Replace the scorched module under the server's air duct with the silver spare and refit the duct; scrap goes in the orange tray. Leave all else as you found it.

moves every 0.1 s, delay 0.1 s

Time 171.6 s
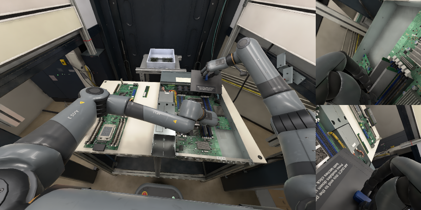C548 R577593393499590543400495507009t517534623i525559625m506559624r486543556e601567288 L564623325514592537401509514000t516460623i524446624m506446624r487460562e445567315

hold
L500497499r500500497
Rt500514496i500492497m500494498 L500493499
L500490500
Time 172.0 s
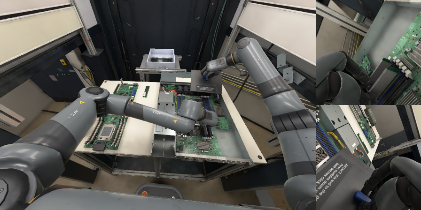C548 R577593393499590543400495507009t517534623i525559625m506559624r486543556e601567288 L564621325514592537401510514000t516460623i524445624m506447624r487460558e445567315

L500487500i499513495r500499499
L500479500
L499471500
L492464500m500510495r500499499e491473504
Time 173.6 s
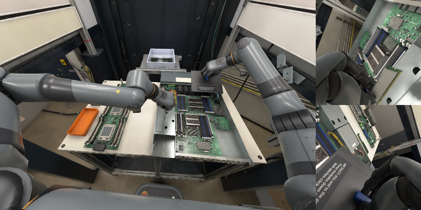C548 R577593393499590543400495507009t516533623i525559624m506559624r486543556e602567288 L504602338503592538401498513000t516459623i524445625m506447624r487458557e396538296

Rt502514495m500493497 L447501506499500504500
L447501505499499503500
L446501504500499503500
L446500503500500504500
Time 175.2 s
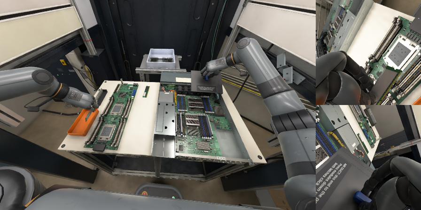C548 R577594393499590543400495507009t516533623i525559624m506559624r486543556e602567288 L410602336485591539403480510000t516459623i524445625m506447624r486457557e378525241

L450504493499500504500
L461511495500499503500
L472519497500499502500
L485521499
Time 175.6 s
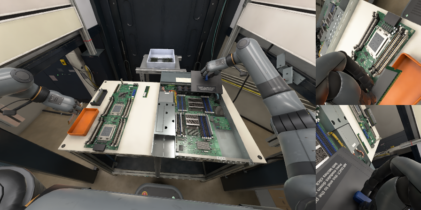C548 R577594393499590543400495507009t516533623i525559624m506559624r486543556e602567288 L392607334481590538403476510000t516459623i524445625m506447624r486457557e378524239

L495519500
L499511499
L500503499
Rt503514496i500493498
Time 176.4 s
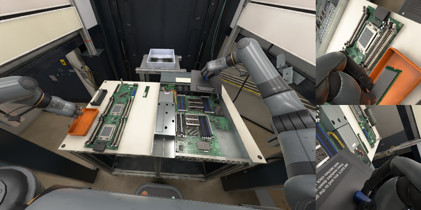C548 R577594393499590543400495507009t517534623i525560625m506559624r486543556e601567288 L391614334482590539403477510000t516459623i524445625m506447624r486457557e378525242

L501520502503503495500
L501519502503503495500
L501514501502502497500
L500510500501501498500
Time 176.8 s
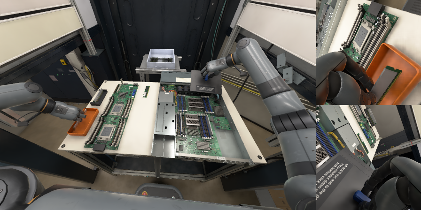C548 R577594393499590543400495507009t517534623i525560625m506559624r486543556e602567288 L392622334490590543402482514000t516459623i524445625m506447624r486457557e377526246

L500507500
L501506500t503483493i499511495m500507496
L500504500t501494498i500504499m500503499
Lt500501500i500499500m500499500
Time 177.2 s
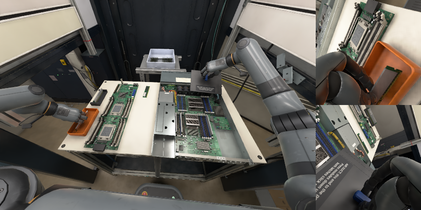C548 R577594393499590543400495507009t517534623i525560625m506559624r486543556e602567288 L392625335491590543402483514000t516460623i524445625m506446624r486457557e377527248

Lt500501500i500499500m500499500
Rt500514495 Lt500501500i500498500m500498500
L500500500t500502500i500498500m500498500
Lt500506500i501494500m500494500r500501502
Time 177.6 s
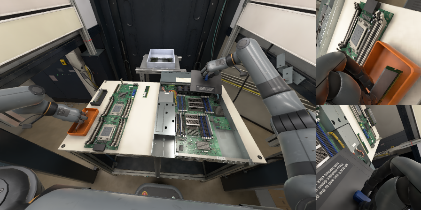C548 R577594393499590543400495507009t517534623i525559625m506559624r486543556e602567288 L392625335491590543402483514002t516462623i524443625m506444624r486457557e377527248

Lt500510500i501492500m500490500r500501505
Lm500492500r500502506
Lt501505500r500502506
Lr500501505
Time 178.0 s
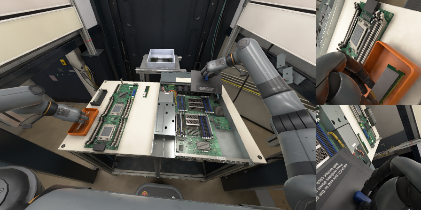C548 R577594393499590543400495507009t517534623i525559625m506559624r486543556e601567288 L392625335491590543402483514020t516471623i525435625m506435624r487459563e377527248

hold
Lr500500502
hold
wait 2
L500488499
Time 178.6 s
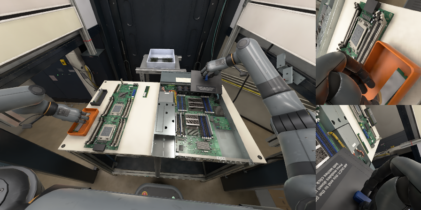C548 R577594393499590543400495507009t517534623i525559625m506559624r486543556e601567288 L392625335491590543402483514021t517472623i525435625m506435624r487460566e377527247

L500475500
L500466501
L501463506500500499500t500499501i500502500m500502501
L501469521499500497500t500498500m500501500
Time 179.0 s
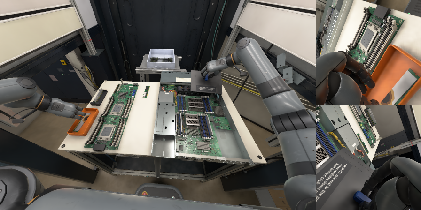C548 R577594393499590543400495507009t517534623i525559625m506559624r486543556e601567288 L392613335491590544402483514021t517472623i525435625m506435624r487460566e377526243

L501479537498499494500t501489497i499507498m500505498r500500498
L503490547498498493500t500497499i500502499m500502499r500500501
L503497551498498492500t500492498i500504499m500505499r500500499
L503499551498499492500t499504502i500497501m500499501r500500501
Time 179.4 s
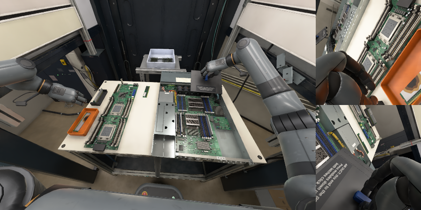C548 R577594393499590543400495507009t517534623i525559625m506559624r486543556e602567288 L393605355500591540401494512010t517465622i525440624m506439624r487460566e378529259

L503498550498499493500t500500501i500501500m500501500
L503498550498498493500t500505502i500497501m500497501
L502500549499498493500
L501508539499498495500
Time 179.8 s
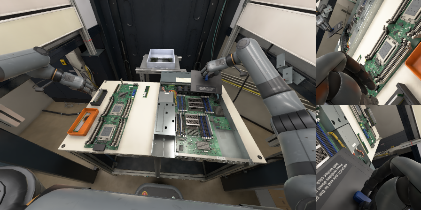C548 R577594393499590543400495507009t517534623i525559625m506559624r486543556e602567288 L395605377510592537401506510014t517468624i525438625m506438624r487460566e386537284

L500516527500498497500t500501500e517526529
L499519513500499498500e510525516
L498517504e505518507
L498509500e500509500
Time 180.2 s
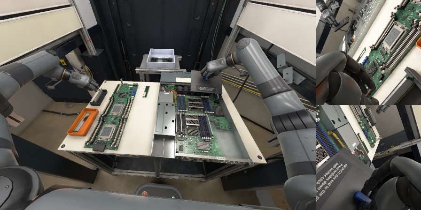C548 R577594393499590543400495507009t517534623i525559625m506559624r486543556e602567288 L396613384513592536401510509016t517469624i525437625m506437624r487460566e392547293

L499503499
L500500500
hold
L501501501
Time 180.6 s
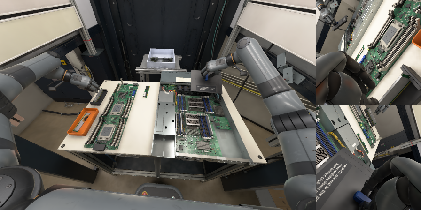C548 R577593393499590543400495507009t517534623i525559625m506559624r486543556e601567288 L395613384512592536401510509016t517469624i525437625m506437624r487460566e391548292

L502508502501500500500
L503516503
L502517503e503514502
L501515502e502514500
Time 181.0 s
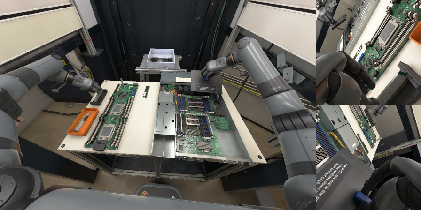C548 R577593393499590543400495507009t517534623i525559625m506559624r486543556e602567288 L397619386513592537401510509016t517469624i525437625m506437624r487460566e393552294

L500512500
L500510500
L500506500
hold
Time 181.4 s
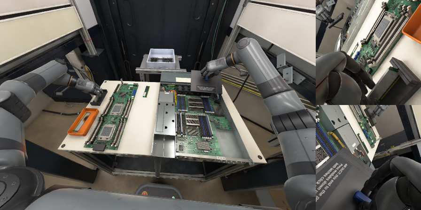C548 R577593393499590543400495507009t517534623i525559625m506559624r486543556e602567288 L397623386513592537401510509016t517469624i525437625m506437624r487460566e394555295

hold
Lt500497500i500503500m500503500
Lt500494500i499506500m500505500
hold
Lt500495500i499506500m500505500
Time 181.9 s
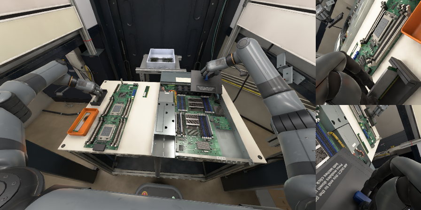C548 R577593393499590543400495507009t517534623i525559625m506559624r486543556e602567288 L397623386513592537401510509007t517464624i524442625m506441625r487460566e394555295

Lt500495500i499506500m500505500
Lt500495500i499506500m500505500
Lt500500499i500502500m500505500
Lt501490496i500506497m500504498r500500499
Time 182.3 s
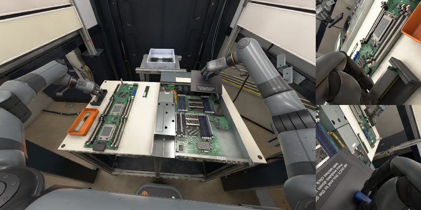C548 R577593393499590543400495507009t517534623i525559625m506559624r486543556e601567288 L397623386513592537401510509001t517463625i524446626m506445625r487460566e394555295

Lt502479491i499510495m500507495r500500497
Lt503472488i499513494m500509494
Lr500500497
Lt504475489r500500497
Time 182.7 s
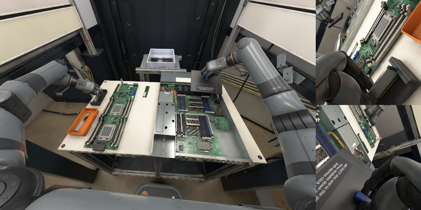C548 R577593393499590543400495507009t517534623i525559625m506559624r486543556e602567288 L397623386512592537401510509000t516460623i524446625m506446624r487460563e394555295

Li499514494m500510494
L500495500r500500497
L500488500
L500479499m500510495r500499497
